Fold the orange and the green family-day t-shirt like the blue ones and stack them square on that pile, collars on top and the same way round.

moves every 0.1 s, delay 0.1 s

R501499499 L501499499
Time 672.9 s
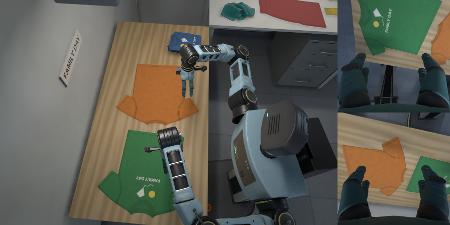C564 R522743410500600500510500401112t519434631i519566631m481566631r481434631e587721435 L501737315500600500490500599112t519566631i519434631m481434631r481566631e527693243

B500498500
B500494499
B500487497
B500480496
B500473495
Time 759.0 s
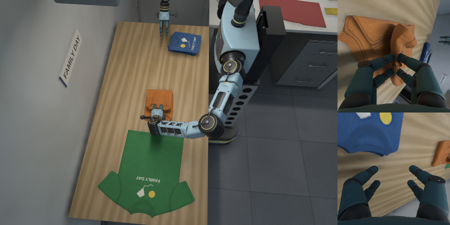C564 R493782538498588453497453412063t518460631i519540631m481540631r481460631e564715589 L485802402503564577503423564001t519512629i519495627m481494628r481511630e548727344

L501497497t500499499i500498501m500499500r500496498
L500497496t500509501i500485504m500486503r500510501
L500496494i500484504m500485503r500511501
L500496491499500500500t500512502i500481504m500483503r500515502
L501497487t500506501i500490501m500490501r500509501
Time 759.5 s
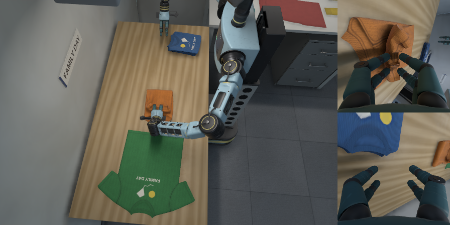C564 R493782538498588453497453412063t518460631i519540631m481540631r481460631e564715589 L485801400503564577503423564021t519520631i519483630m481482630r481518630e548727344

L501497485498500500500m500495500
L501496484498500500500t500502500i500498500m500498500r500502500
L500494484498500500500i500499500
L500493485497500500500r500501500
L500491486495500500500
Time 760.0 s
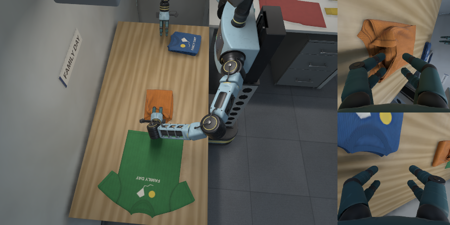C564 R493782538498588453497453412063t518460631i519540631m481540631r481460631e564715589 L485799394503566575503425566034t519525631i519475631m481475631r481525631e549726343

L500490486492500501500
L500487487491500501500
L500484488490500501500
L500480488490500500500
L501479489490500500500
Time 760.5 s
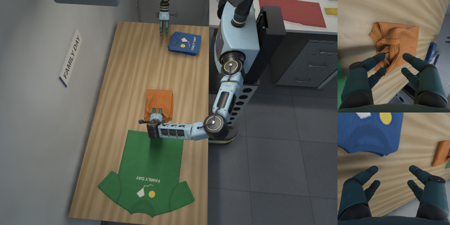C564 R493782538498588453497453412063t518460631i519540631m481540631r481460631e564715589 L485795389503573568503432573035t519526631i519475631m481475631r481525631e552723341

L501484492492500500500
hold
hold
hold
hold
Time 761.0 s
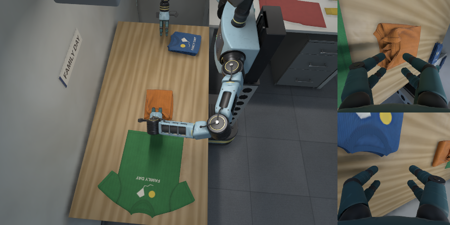C564 R493782538498588453497453412063t518460631i519540631m481540631r481460631e564715589 L485790386503579561503439579035t519526631i519475631m481475631r481525631e554720340

L501498506494500500500
L500497512488500500500
L499496517482500501500
L499497519480500501500
L499497520479500502500
L499498519479500501500
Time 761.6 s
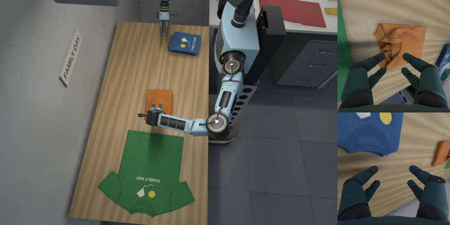C564 R493782538498588453497453412063t518460631i519540631m481540631r481460631e564715589 L484790390503588548504452587035t519526631i519475631m481475631r481525631e553719341

L499498519479500501500
L499500519479500501500
L499501519479500502500e473499513
L499502518479500502500
L498503518479500502500
